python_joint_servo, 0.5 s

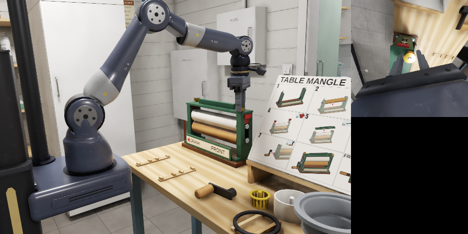R joints 13 45 58 0 78 -131, 602 -125 224, -1 0 -100, -88 -47 1, 38. Torso joints 514. Base. Camera -180 -878 430, 53 82 -21, 83 -55 -5
arm.servo_j([0.226, 0.778, 1.010, -0.002, 1.357, -2.283])
arm.gripper.move(0.038)
torso.move(0.514)
base.move(0.000, 0.000, 0.000)

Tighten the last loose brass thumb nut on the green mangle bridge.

arm.servo_j([0.228, 0.780, 1.009, 0.002, 1.356, -2.747])
arm.gripper.move(0.020)
